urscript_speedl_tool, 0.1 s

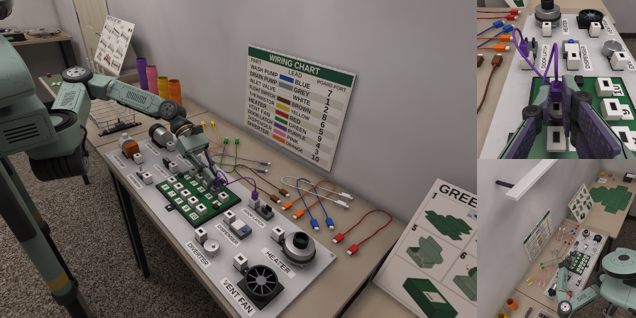R -62 511 651, 56 52 -65, -76 0 -66, 12. Base. Camera 1450, 2 57 82, 100 -3 0

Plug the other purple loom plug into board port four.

speedl(in_tool([-0.009, -0.003, -0.012, 0.00, 0.00, 0.00]), a=5)
rq_move(255)
set_base([0.000, 0.000, 0.00])
